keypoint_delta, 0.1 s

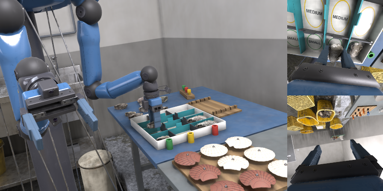R -166 175 456, 50 43 -75, 83 0 56, 94. L -3 434 1102, 0 100 0, 37 0 -93, 41. Base. Camera 501, -3 26 96, 99 13 0

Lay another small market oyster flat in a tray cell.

R500500500 L500508500498500504502501495 B500500500
